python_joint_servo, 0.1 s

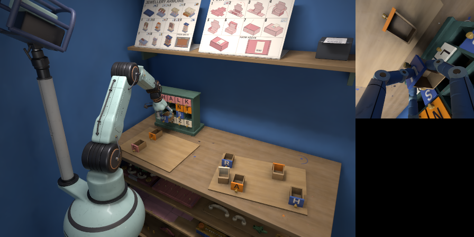R joints -19 37 84 -12 37 25, 615 182 156, 31 0 -95, 95 3 31, 35, tips 0 -10 142, 32 13 146, -30 12 146. Torso joints 307. Base. Camera -456 -703 871, 72 52 -47, 56 -83 -6
arm.servo_j([-0.325, 0.640, 1.474, -0.215, 0.646, 0.439])
arm.gripper.move(0.035)
arm.move_thumb(0.000, -0.010, 0.142)
arm.move_index(0.032, 0.013, 0.146)
arm.move_middle(-0.030, 0.012, 0.146)
torso.move(0.307)
base.move(0.000, 0.000, 0.000)

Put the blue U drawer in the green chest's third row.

arm.servo_j([-0.320, 0.652, 1.451, -0.206, 0.649, 0.426])
arm.gripper.move(0.021)
arm.move_thumb(0.000, -0.007, 0.140)
arm.move_index(0.007, 0.009, 0.138)
arm.move_middle(-0.007, 0.008, 0.138)
